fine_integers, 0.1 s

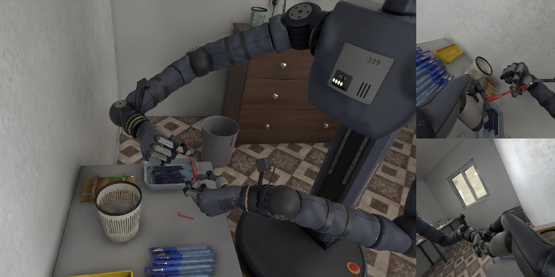R 508 -135 826, -66 69 -29, 62 72 31, 0, tips 15 38 124, 16 53 126, 7 44 67, -10 41 59, -22 40 54. L 499 -108 758, -6 -98 -20, -98 2 21, 0, tips 18 -35 106, 19 -55 108, 6 -44 64, -10 -42 58, -21 -41 52. Camera 827 316 1263, -52 -63 -58, -81 58 10
50837,-13465,82647,-4589,-18857,-7712,0,1510,3808,12414,1635,5311,12579,667,4402,6654,-1022,4135,5913,-2163,4028,5359,49926,-10791,75762,14219,-12178,9141,0,1770,-3455,10636,1903,-5484,10822,643,-4422,6435,-1001,-4202,5764,-2133,-4083,5222

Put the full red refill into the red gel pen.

50734,-12809,81344,-4604,-18859,-7719,0,1612,4459,12228,1735,4707,12401,665,4402,6643,-1043,4158,5900,-2091,4038,5411,49925,-10797,75766,14215,-12178,9142,41,1862,-3867,10519,1967,-5088,10609,639,-4408,6471,-1009,-4208,5747,-2175,-4092,5236
